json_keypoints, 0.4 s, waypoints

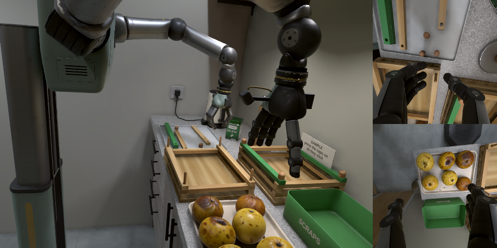R 505 -453 302, 0 0 -100, 0 100 0, 126, tips 0 -75 145, 23 74 147, 0 74 147, -23 74 147. L 597 192 150, -6 -2 -100, 100 7 -6, 34, tips 0 27 145, 23 -25 147, 0 -25 147, -23 -25 146. Base. Camera 198 -934 521, 21 93 -31, 98 -19 8
{"right": {"points": [505.3, -453.1, 422.0, 505.1, -526.0, 301.9, 505.1, -379.9, 302.0], "thumb": [0.0, -75.3, 145.1], "index": [23.0, 73.7, 146.7], "middle": [0.0, 73.7, 146.7], "ring": [-23.0, 73.7, 146.7]}, "left": {"points": [605.1, 193.8, 269.8, 624.4, 193.6, 148.3, 570.5, 190.0, 151.8], "thumb": [0.0, 27.0, 144.7], "index": [23.0, -25.1, 146.6], "middle": [0.0, -24.9, 146.6], "ring": [-23.0, -24.6, 146.4]}, "base": [0.0, 0.0, 0.000]}

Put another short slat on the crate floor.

{"right": {"points": [504.9, -453.4, 421.8, 504.7, -526.4, 301.8, 504.7, -380.3, 301.9], "index": [23.0, 73.6, 146.8], "middle": [0.0, 73.6, 146.8], "ring": [-23.0, 73.6, 146.8]}, "left": {"points": [594.6, 357.7, 264.5, 613.4, 359.4, 142.9, 559.3, 354.6, 146.7], "thumb": [0.0, 27.7, 144.6], "index": [23.0, -25.3, 146.6], "middle": [0.0, -25.4, 146.5], "ring": [-23.0, -24.7, 146.3]}, "base": [0.0, -0.1, 0.000]}
